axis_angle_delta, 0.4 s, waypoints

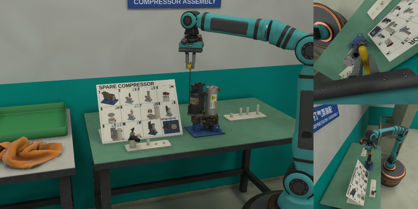R 547 312 1102, 0 -1 -100, 65 76 -1, 17. Camera -814 1163 1444, 85 -42 -32, -44 -90 0

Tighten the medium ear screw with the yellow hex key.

position: -0.1 -0.1 0.1; rotation: 0.01 0.00 1.00 60.8; gripper: 0.0
